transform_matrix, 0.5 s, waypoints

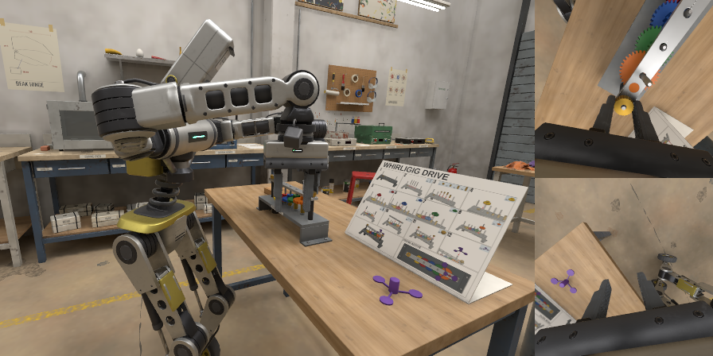R 500 -321 245, 0 0 -100, -93 -37 0, 43. L 486 87 166, 0 0 -100, 49 87 0, 29. Base. Camera 592 -811 407, -27 94 -22, 96 29 2
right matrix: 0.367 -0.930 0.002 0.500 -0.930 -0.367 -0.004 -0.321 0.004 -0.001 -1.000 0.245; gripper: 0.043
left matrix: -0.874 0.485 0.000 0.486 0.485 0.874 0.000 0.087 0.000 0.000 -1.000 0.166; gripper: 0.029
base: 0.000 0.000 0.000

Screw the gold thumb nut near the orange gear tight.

right matrix: 0.367 -0.930 0.002 0.500 -0.930 -0.367 -0.004 -0.322 0.004 -0.001 -1.000 0.245
left matrix: -0.919 -0.394 -0.001 0.486 -0.394 0.919 0.000 0.086 0.000 0.001 -1.000 0.166; gripper: 0.040
